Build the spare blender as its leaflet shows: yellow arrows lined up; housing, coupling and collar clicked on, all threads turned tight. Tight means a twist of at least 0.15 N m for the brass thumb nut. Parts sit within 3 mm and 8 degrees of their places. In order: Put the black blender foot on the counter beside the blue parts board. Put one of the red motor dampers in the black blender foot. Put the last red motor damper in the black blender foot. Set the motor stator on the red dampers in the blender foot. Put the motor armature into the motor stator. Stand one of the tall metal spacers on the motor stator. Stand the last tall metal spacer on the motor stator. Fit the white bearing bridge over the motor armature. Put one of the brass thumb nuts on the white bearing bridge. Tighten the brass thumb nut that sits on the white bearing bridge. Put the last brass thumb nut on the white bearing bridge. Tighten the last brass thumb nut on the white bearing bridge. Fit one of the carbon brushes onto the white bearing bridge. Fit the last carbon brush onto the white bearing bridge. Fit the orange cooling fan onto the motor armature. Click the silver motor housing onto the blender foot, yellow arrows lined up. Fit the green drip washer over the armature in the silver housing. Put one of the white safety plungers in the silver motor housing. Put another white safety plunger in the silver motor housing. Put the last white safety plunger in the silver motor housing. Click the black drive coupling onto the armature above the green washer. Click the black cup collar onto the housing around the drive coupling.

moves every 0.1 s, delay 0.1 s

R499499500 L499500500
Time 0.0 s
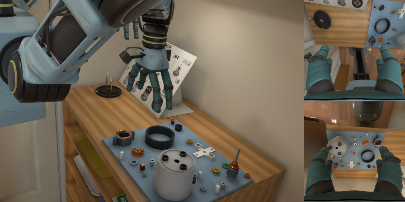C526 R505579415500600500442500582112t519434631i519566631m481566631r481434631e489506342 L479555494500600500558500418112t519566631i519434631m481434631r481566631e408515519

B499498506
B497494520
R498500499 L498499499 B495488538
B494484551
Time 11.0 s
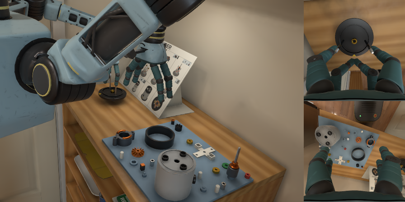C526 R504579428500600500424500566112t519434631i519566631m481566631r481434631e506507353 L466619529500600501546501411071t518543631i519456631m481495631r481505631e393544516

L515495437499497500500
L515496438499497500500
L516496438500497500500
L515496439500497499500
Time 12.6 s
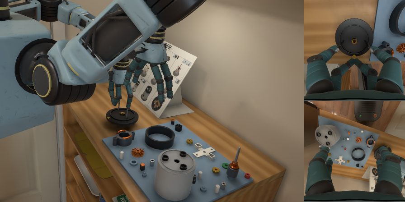C526 R505579428500600500424500566112t519434631i519566631m481566631r481434631e506507353 L481619483500600499551500414071t518543631i519456631m481495631r481505631e411542507

L498499501
hold
hold
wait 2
L498505499e503499498
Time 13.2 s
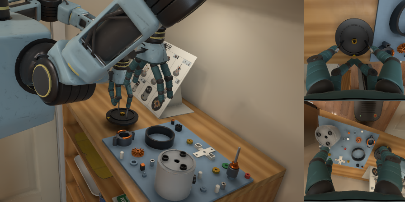C526 R505579428500600500424500566112t519434631i519566631m481566631r481434631e506507353 L481619484500600499552500414071t518543631i519456631m481495631r481505631e411542507

L498511499
L498515499
L498515499
L498512500
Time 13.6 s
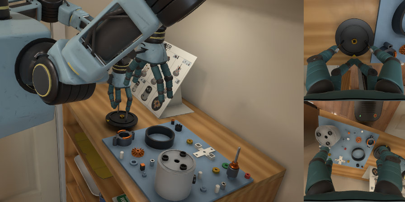C526 R505579428500600500425500566112t519434631i519566631m481566631r481434631e506506353 L480624483500600499551500414071t518543631i519456631m481495631r481505631e412544507

L498510500
hold
hold
hold
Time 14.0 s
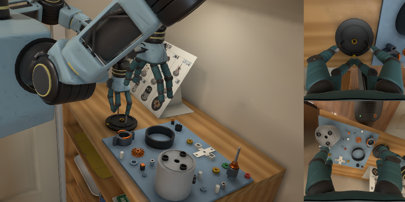C526 R505579428500600500424500566112t519434631i519566631m481566631r481434631e506506353 L480627483500600499552500414071t518543631i519456631m481495631r481505631e412545507

hold
L499499500
L499501500
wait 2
L499501500
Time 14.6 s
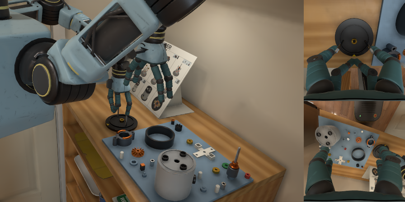C526 R505579428500600500424500566112t519434631i519566631m481566631r481434631e506506353 L480627483500600500552500414071t518543631i519456631m481495631r481505631e412545507

hold
L499499500
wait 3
L498499500
hold
Lt500485499i499525497m500522488r500478488
Lt500496500i500506500m500505498r500495498
L498497500t500502500i500498500m500498500r500502500
L498494500t500503500i500496500m500497500r500503500
